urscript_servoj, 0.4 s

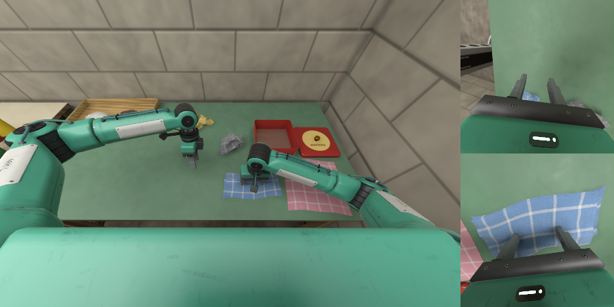R joints 40 32 -68 117 49 -101 73, 424 -98 21, 0 -1 -100, 0 100 -1, 80. L joints 73 39 -88 108 89 -91 -21, 475 151 111, -26 0 -96, 96 0 -26, 45. Torso joints 680. Base. Head 0 54. Camera 128 1 660, 58 0 -81, 0 -100 0
servoj([0.6980, 0.5504, -1.1871, 2.0481, 0.8546, -1.7588, 1.2806]) # right
rq_move(69) # right
servoj([1.2678, 0.6874, -1.5298, 1.8921, 1.5463, -1.5969, -0.3642]) # left
rq_move(151) # left
set_torso([0.680])
set_base([0.000, 0.000, 0.0000])
set_head([0.0022, 0.9485])

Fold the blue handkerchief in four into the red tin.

servoj([0.6910, 0.5507, -1.1923, 2.0388, 0.8449, -1.7473, 1.2754]) # right
